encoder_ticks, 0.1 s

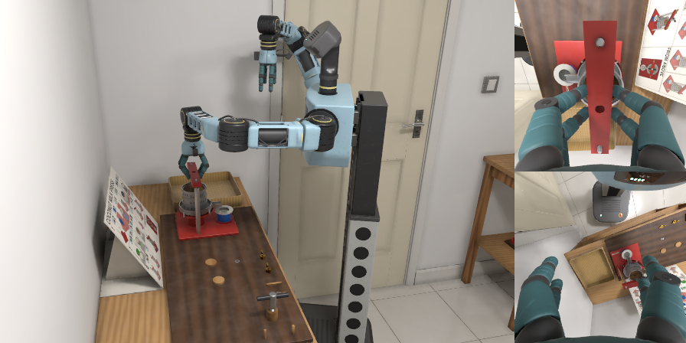R joints 152 43 -98 113 -35 103 163, 281 -131 526, 0 0 -100, 0 100 0, 112, tips 19 -66 131, 19 66 131, -19 66 131, -19 -66 131. L joints 94 26 -97 83 -86 86 76, 526 96 236, 1 1 -100, 94 34 1, 25, tips 19 20 130, 19 -21 131, -19 -21 131, -19 21 131. Torso joints 775. Base. Camera 87 1698 967, 11 -91 -40, -99 -13 1
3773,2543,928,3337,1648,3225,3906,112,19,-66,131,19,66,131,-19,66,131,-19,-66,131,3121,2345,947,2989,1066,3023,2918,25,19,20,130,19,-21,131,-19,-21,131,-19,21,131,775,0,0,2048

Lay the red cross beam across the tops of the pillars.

3774,2543,928,3338,1649,3225,3906,112,19,-66,131,19,66,131,-19,66,131,-19,-66,131,3115,2345,944,2990,1062,3017,2918,10,19,-3,120,19,17,109,-19,17,109,-19,-16,110,776,0,0,2048
